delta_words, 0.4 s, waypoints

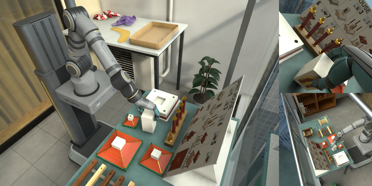R -4 606 536, 0 100 0, 93 0 -37, 48, tips 13 7 104, 18 67 105, 3 68 105. Camera 708, -5 66 75, 100 8 0

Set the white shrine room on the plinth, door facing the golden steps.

R right 5 up 85 away 15 cw 1 close 15t500511499i500492499m500497499
